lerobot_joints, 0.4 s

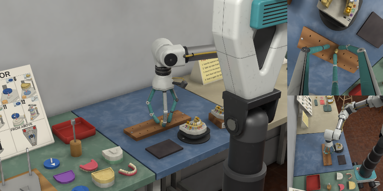R joints 47 32 -76 103 53 -88 -24, 501 -88 30, 0 0 -100, -2 100 0, 33, tips 0 -29 202, 17 10 199, -17 10 199. Torso joints 513. Base. Camera -753 878 869, 74 -52 -42, -58 -82 -1
{"j1.pos": 47.2, "j2.pos": 31.7, "j3.pos": -76.1, "j4.pos": 103.1, "j5.pos": 52.7, "j6.pos": -88.3, "j7.pos": -23.8, "grip.pos": 19, "thumb_x.pos": 0.0, "thumb_y.pos": -28.8, "thumb_z.pos": 201.6, "index_x.pos": 17.2, "index_y.pos": 10.0, "index_z.pos": 199.4, "middle_x.pos": -17.3, "middle_y.pos": 9.7, "middle_z.pos": 198.9, "t1.pos": 512.6, "forward.pos": 0.0, "left.pos": 0.0, "turn_left.pos": 0.0}

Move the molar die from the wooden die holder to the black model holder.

{"j1.pos": 47.1, "j2.pos": 31.7, "j3.pos": -76.1, "j4.pos": 103.3, "j5.pos": 52.4, "j6.pos": -88.3, "j7.pos": -23.7, "grip.pos": 16, "thumb_x.pos": 0.0, "thumb_y.pos": -20.4, "thumb_z.pos": 199.6, "index_x.pos": 17.4, "index_y.pos": 10.1, "index_z.pos": 199.5, "middle_x.pos": -17.9, "middle_y.pos": 9.8, "middle_z.pos": 199.0, "t1.pos": 512.6, "forward.pos": 0.1, "left.pos": -0.1, "turn_left.pos": 0.0}
